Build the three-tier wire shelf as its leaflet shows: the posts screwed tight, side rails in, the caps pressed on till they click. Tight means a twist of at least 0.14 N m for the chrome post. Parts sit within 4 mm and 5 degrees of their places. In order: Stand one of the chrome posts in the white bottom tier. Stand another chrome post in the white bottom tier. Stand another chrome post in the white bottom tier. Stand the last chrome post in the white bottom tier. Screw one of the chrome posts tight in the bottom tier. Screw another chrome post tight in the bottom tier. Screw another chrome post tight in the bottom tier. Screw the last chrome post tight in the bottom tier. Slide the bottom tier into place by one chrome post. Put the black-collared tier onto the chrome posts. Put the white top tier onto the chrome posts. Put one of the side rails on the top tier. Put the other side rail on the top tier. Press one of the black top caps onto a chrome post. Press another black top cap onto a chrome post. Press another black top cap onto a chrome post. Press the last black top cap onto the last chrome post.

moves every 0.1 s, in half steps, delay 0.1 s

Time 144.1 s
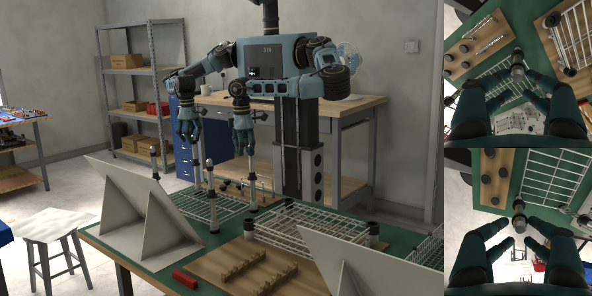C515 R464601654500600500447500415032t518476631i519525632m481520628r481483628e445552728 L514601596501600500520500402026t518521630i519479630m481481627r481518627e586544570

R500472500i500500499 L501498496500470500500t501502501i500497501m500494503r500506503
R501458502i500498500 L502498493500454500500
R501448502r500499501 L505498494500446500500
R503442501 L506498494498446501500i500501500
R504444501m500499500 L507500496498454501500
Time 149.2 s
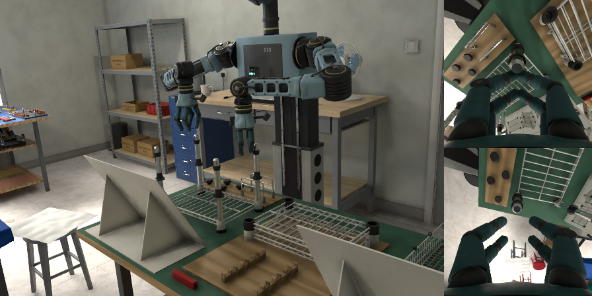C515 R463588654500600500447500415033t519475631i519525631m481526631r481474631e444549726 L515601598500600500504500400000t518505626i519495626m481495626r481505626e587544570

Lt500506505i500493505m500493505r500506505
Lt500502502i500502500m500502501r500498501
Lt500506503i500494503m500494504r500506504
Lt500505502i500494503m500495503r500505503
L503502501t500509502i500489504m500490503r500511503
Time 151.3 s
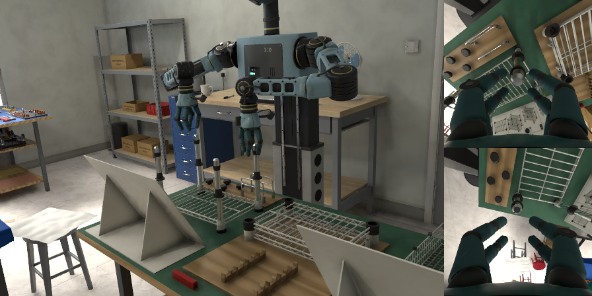C515 R464588654500600500447500415033t519475631i519525631m481526631r481474631e444549726 L520601598500600500525500403034t518525631i519475631m481476631r481525631e591544570

hold
hold
hold
Lt500488500i500512500m500512500r500488500
L501500502
Lt500488500i500512500m500512500r500488500
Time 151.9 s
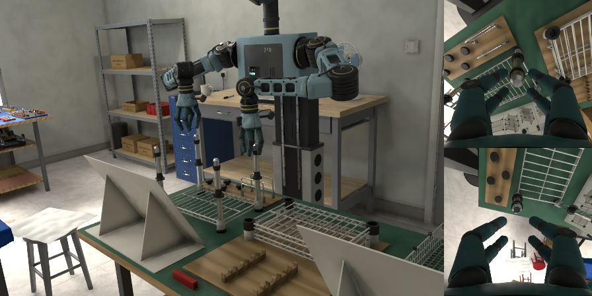C515 R464588654500600500447500415033t519475631i519525631m481526631r481474631e444549726 L521601598500600500528500404031t518523631i519476631m481477631r481523631e592545570

Lt500495497i500510496m500509496r500492496
Lt500486492i500524488m500520489r500481489
Lt500480489i500533481m500526483r500474484
Lt500479489i500533481r500478486
L501498502t500477488i500534479m500521486r500479486
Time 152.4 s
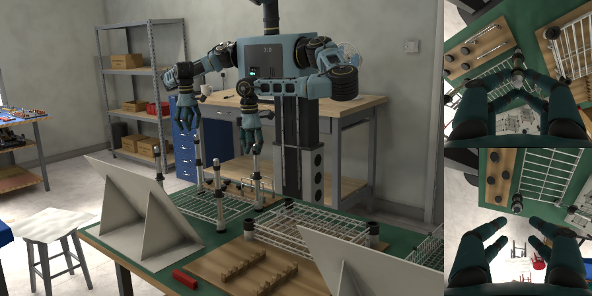C515 R464588654500600500447500415033t519475631i519525631m481526631r481474631e444549726 L520601598500600500528500404018t518517630i519483631m481495626r481506626e592545570

L501498502500504500500i500535479m500521486r500479486
L501498504500510500500
L501498504500514500500
L501498504500514500500i500535478
L501498504500512500500
hold
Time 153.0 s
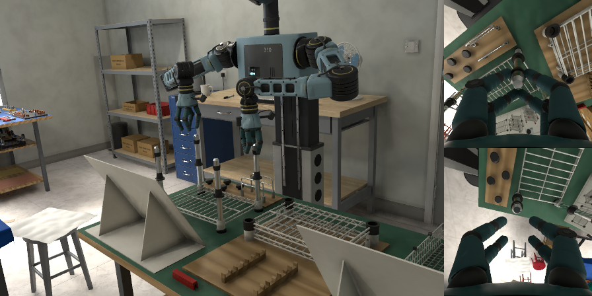C515 R464588654500600500447500415033t519475631i519525631m481526631r481474631e444549726 L520601598500600501522501402018t519517630i519483631m481495626r481505626e592545570

hold
L501498502
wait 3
L501498504498510501500
L501498504498518501500
L501498504498518501500
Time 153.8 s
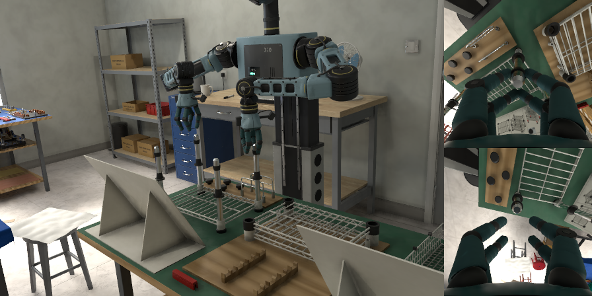C515 R464588654500600500447500415033t519475631i519525631m481526631r481474631e444549726 L520601598500600501520501402018t519517630i519483631m481495626r481505626e592545570

hold
L501498502500506500500
hold
hold
hold
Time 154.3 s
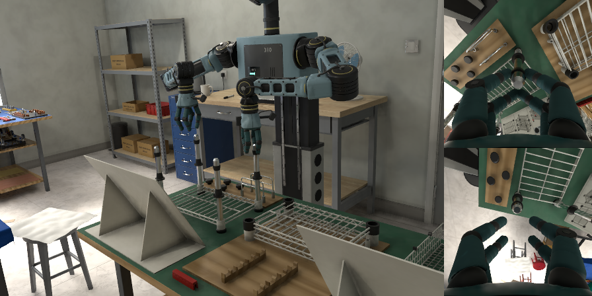C515 R464588654500600500447500415033t519475631i519525631m481526631r481474631e444549726 L521601598500600500512500401017t519517630i519483631m481495626r481505626e592544570

L499498503500512500500
L499498504500520500500e493492498
hold
L499498504500512500500
Lt499478489i501534478
Li501534478
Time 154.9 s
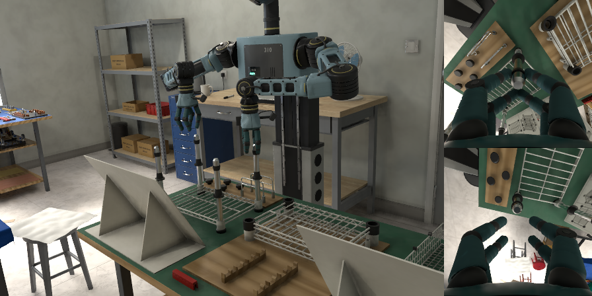C515 R464588654500600500447500415033t519475631i519525631m481526631r481474631e444549726 L521601599500600500504500400017t520516630i519484630m481495626r481505626e591544570

Li502534479
Li502534479
L499496504500508500500i502534479
L499496504500516500500i502534479
L500498506500520500500i502534479
Li502534479
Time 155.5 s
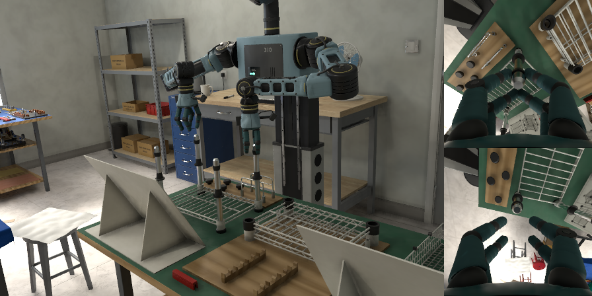C515 R464588654500600500447500415033t519475631i519525631m481526631r481474631e444549726 L521601599500600501501501400017t520516630i519484630m481495626r481505626e591543570

Lt498478490i502534479
Li502533479
Li502533479
Li502533479
L497496503500504500500i502533480
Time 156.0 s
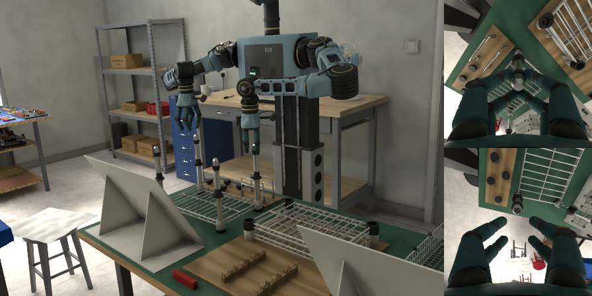C515 R464588654500600500447500415033t519475631i519525631m481526631r481474631e444549726 L521601599500600501494501400015t519516630i519485630m481495626r481505626e591543570

L497496505500512500500i502533480
L497496505500518500500i503533480
L498498507500518500500i503533480
Li503532480
Li503532480
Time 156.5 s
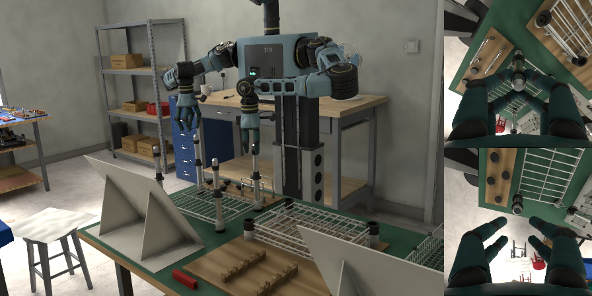C515 R464588654500600500447500415033t519475631i519525631m481526631r481474631e444549726 L521601599500600500487500401015t519516630i519485630m481495626r481505626e591543570

Li503532480
Lt500477489i503533479m500523484r500477485
Lt500486494i500519490m500522487r500478487
R501492502t500490500i500510500m500509500r500491500 L499498503500498500500t500490495i500515492m500518489r500482490
R501480502 L499498503500494500500t500504501i500498501m500500499r500499499
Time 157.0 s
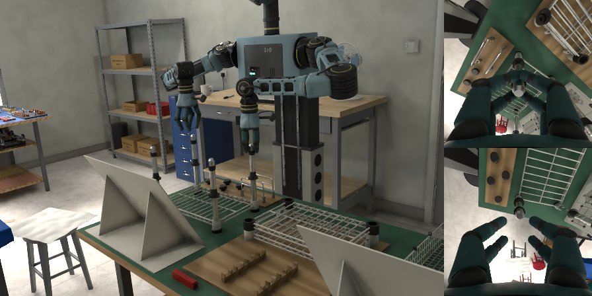C515 R464588654500600500447500415034t519475631i519525631m481526631r481474631e444549726 L521601599500600500485500401000t518507627i519497625m481495627r481505626e591543570

R496460501497510497500e491472499 L499498503500492500500t500522504i500476505m500478504r500521504
R489442497493528492500e489462504 L501498502500492500500t500525504i500468505m500470504r500529504
R474440490488560483500m500502500r500498500 L501498504500494500500t500524503i500467505r500527504
R457454482481596473500 L501496504t500512501i500481502
R439468480476622464500 L503488503i500493500
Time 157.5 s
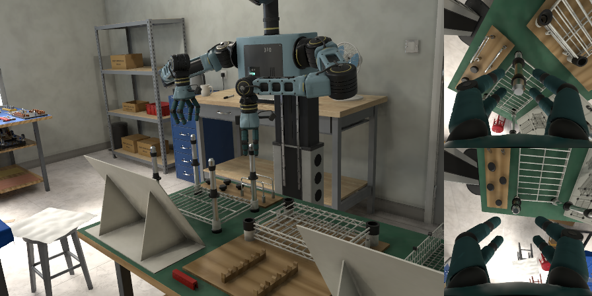C515 R462581653503600497437500423053t519465631i519535631m481534631r481466631e442544727 L520601599500600500489500401043t518530631i519472631m481472631r481528631e591543570

R424474478475638460500 L503476501t500501500i500499500
R410470482473642456500 L503456501
R399464486472644452500 L500430500
R390458491472642450500 L504422480500494500500
R386450497471638448500 L506432446500486500500
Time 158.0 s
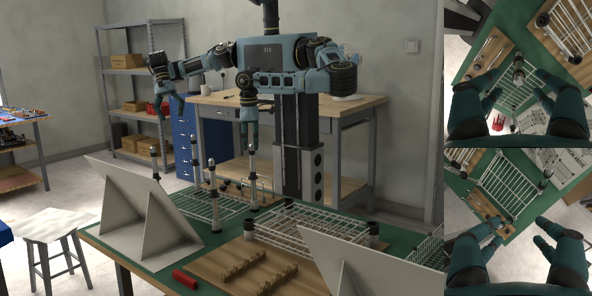C515 R445574648517593467403521509053t519465631i519535631m481535631r481465631e444542738 L520593599500600500490500401054t518535631i519465631m481465631r481535631e591541569

R396452502473618454500 L511464404499474498500
R415458504478590465500 L519502368499466498500
R444472503484560478500 L526534345500460500500
L538554337498454501500
R490494501 L551564337498452501500
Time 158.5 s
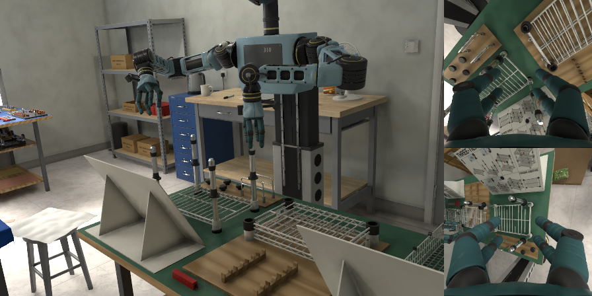C515 R427566647510582444437549561053t519465631i519535631m481535631r481465631e447538748 L523590578500600501509501400054t518535631i519465631m481465631r481535631e598537569

L565566341496448499500e547498508
L578570349496446499500e545498509
L592572360496444499500
L605578374496442501500
R503498501 L620580390496442501500
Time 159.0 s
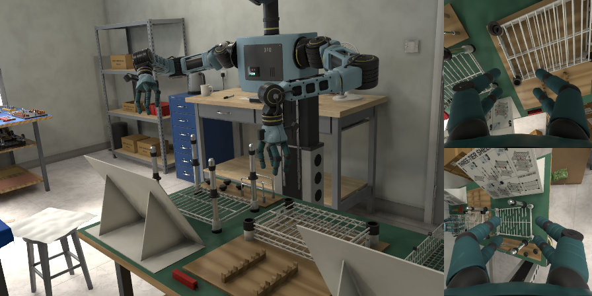C515 R426565647509582443440550562053t519465631i519535631m481535631r481465631e447538749 L534602551501600501540501408054t518535631i519465631m481465631r481535631e607537571

L617586412498448501500
L598594437497460499500
L568590462497474499500
L538574482497486499500
L517550495
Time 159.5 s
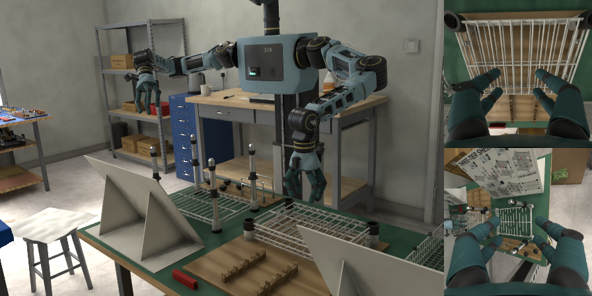C515 R427565647509582443440550562053t519465631i519535631m481535631r481465631e447538749 L555621533500600501568500426054t518535631i519465631m481465631r481535631e614540573

hold
hold
hold
hold
hold
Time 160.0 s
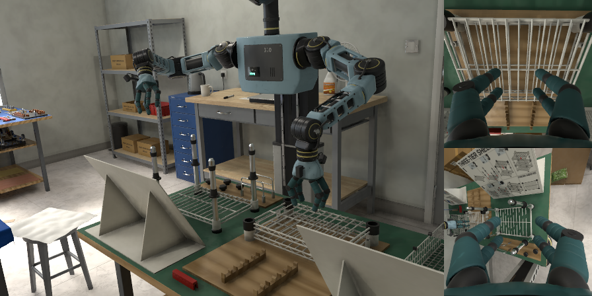C515 R426565647509582443440550562053t519465631i519535631m481535631r481465631e447538749 L556626533501600500569500428054t518535631i519465631m481465631r481535631e614541574

hold
hold
hold
L498498501
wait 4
L501508502
L501518502
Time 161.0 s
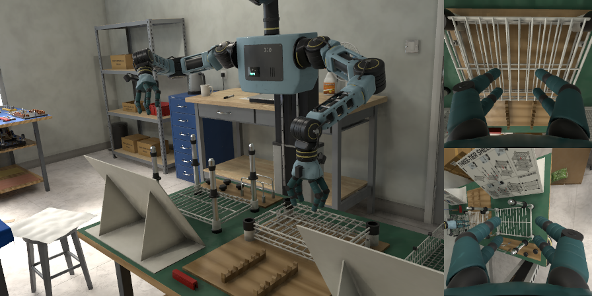C515 R426565647509582443440550562053t519465631i519535631m481535631r481465631e447538749 L555626533501600500569500427054t518535631i519465631m481465631r481535631e614542574

L501538502
L498554501
L499564503
L501564502
L501550502
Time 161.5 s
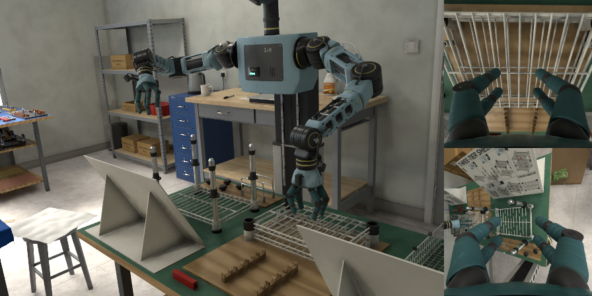C515 R426565647509582443440550562053t519465631i519535631m481535631r481465631e447538749 L555633533501600500569500428054t518535631i519465631m481465631r481535631e611545574

L501536502
L503518501
hold
hold
hold
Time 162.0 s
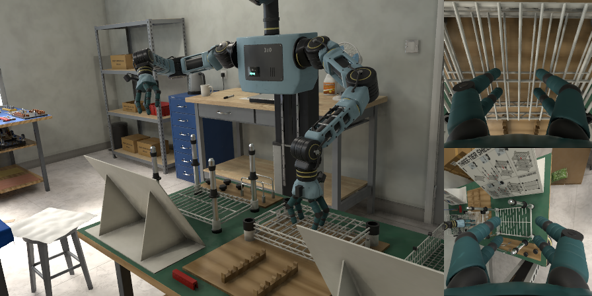C515 R427565647509582443440550562053t519465631i519535631m481535631r481465631e447538749 L555640533501600500569500427055t518536631i519465631m481465631r481536631e608548574

L501500502
Lr500499500
Li500505500m500505501
L501500502m500505500r500500499
Li500505500m500505500r500500499
L501500502i500505500m500505500r500500501
L501500502i500505500m500505500r500500501
Lt500499500i500501500m500501500r500498501
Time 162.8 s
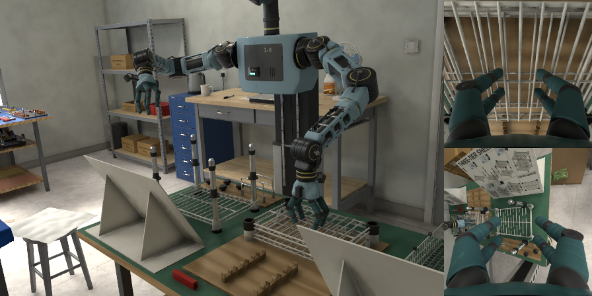C515 R426565647509582443440550562053t519465631i519535631m481535631r481465631e447538749 L555641533501600500569500427050t518536631i519470631m481470631r481536631e608548574

Lt500496499i500504499m500504499r500494499
hold
L501500502e495494497
L501504502i500504499
L501506502r500496500
L501510502
L501512502
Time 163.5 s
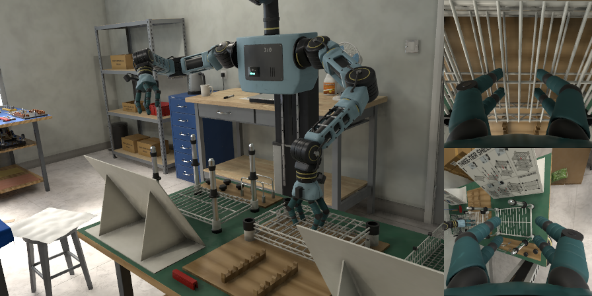C515 R426565647509582443440550562053t519465631i519535631m481535631r481465631e447538749 L555641533501600500569500427047t518534631i519471631m481471631r481534631e607548574

L501512502
L501508502t500496500i500504500m500504500r500496500
L501504502i500504499m500504499r500495499
Lt500497500i500504500m500504500
Lt500497500i500504500m500504500r500495500
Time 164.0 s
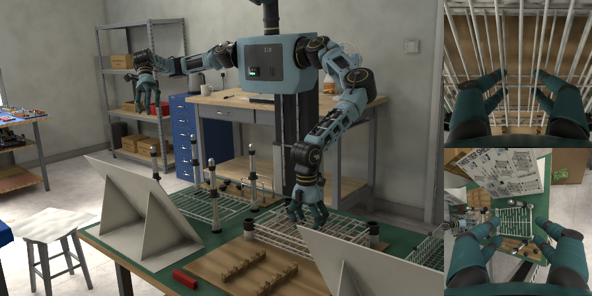C515 R426565647509582443440550562053t519465631i519535631m481535631r481465631e447538749 L555644533501600500569500428040t518531631i519475630m481475630r481531631e606549574

Lr500496500
hold
Lt500496500i500505499m500505499r500494499
L501496502t500491498i500513496m500512496r500487497
L501492502t500486497i500520493m500520493r500478494
L501488502t500486496i500521492m500521492r500478493
L501480502r500480494
L501474504
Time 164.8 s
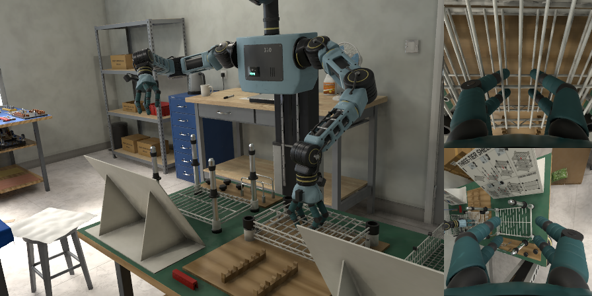C515 R426565647509582443440550562053t519465631i519535631m481535631r481465631e447538749 L555643533501600500569500427031t518526630i519480630m481480630r481526630e606549574

L501464504i500518494m500518494
L501444502
L499422503
L494396508
L486372517500498500500
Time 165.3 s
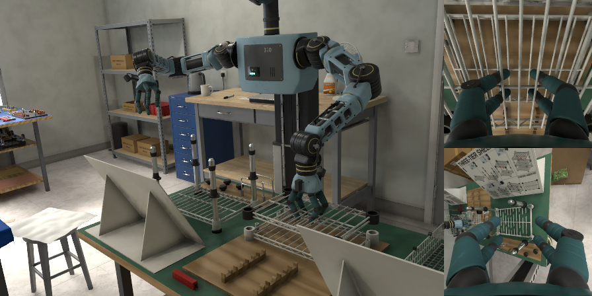C515 R426565647509582443440550562053t519465631i519535631m481535631r481465631e447538749 L555634533500600500569499427030t518526630i519480629m481480630r481526630e610545573

L478354524
L472342532500498500500
L465338536
L460340544
L445354557502498499500
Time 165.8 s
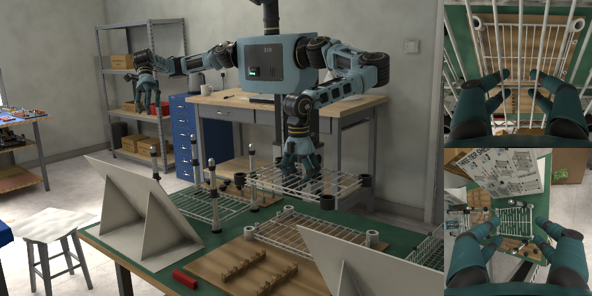C515 R427565647509582443440550562053t519465631i519535631m481535631r481465631e447538749 L550606538500600499570499428030t518526630i519480629m481480630r481526630e616537574

L427374576e468480485
L408406594502498499500e445490480
L395434607e421502477
L386464616e405512478
L383482619e393516481
